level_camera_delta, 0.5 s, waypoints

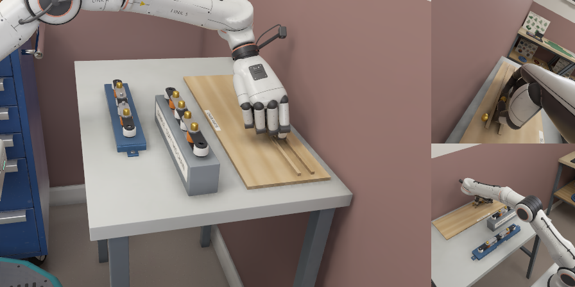R 184 533 965, 22 97 3, 28 -3 -96, 11, tips 24 44 155, 25 90 157, 9 62 105, -14 57 93, -30 56 84. Base. Camera 1392, 4 51 86, 100 -8 0

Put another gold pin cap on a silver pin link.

R500501500500500500494t500504500i500496500m500500500r500500499l500500500 B500500500
